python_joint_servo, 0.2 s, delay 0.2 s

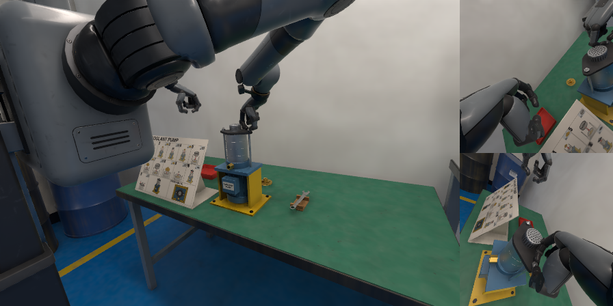R joints 100 63 -100 110 100 -33 4, 581 -46 311, 0 -1 -100, 50 87 0, 0, tips 18 34 107, 25 57 108, 6 44 65, -13 41 58. L joints 32 80 -20 127 69 -72 37, 554 254 381, 0 1 -100, -97 26 0, 6, tips 17 -30 108, 25 -62 109, 6 -44 75, -13 -40 67. Torso joints 682. Base. Camera -94 -498 456, 74 61 -27, 62 -78 -8
right.servo_j([1.737, 1.103, -1.739, 1.928, 1.754, -0.578, 0.065])
right.gripper.move(0.000)
right.move_thumb(0.018, 0.034, 0.107)
right.move_index(0.025, 0.057, 0.108)
right.move_middle(0.006, 0.044, 0.065)
right.move_ring(-0.013, 0.041, 0.058)
left.servo_j([0.552, 1.391, -0.351, 2.213, 1.203, -1.253, 0.638])
left.gripper.move(0.006)
left.move_thumb(0.017, -0.030, 0.108)
left.move_index(0.025, -0.062, 0.109)
left.move_middle(0.006, -0.044, 0.075)
left.move_ring(-0.013, -0.040, 0.067)
torso.move(0.682)
base.move(0.000, 0.000, 0.000)

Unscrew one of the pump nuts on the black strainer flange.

right.servo_j([1.730, 1.103, -1.732, 1.923, 1.765, -0.578, 0.049])
right.gripper.move(0.001)
right.move_thumb(0.018, 0.042, 0.104)
right.move_index(0.024, 0.051, 0.105)
right.move_middle(0.006, 0.045, 0.064)
right.move_ring(-0.013, 0.042, 0.057)
left.servo_j([0.552, 1.390, -0.351, 2.211, 1.204, -1.253, 0.637])
left.move_thumb(0.017, -0.031, 0.107)
left.move_index(0.025, -0.063, 0.109)
left.move_middle(0.006, -0.043, 0.075)
